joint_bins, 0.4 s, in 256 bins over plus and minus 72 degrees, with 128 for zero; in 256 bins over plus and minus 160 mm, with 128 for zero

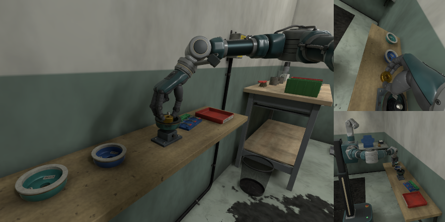R joints 106 60 -108 110 112 -51 -28, 502 -125 987, -1 -1 -100, 34 94 -2, 27, tips 15 26 124, 24 69 125, 6 68 125, -10 43 56, -22 41 51. Torso joints 674. Base. Camera 166 260 1165, 63 -71 -31, -74 -67 5

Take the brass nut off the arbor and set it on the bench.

115 125 118 130 113 147 132 31 128 129 128 128 128 128 128 128 128 128 128 128 128 128 128 127 128 128 128
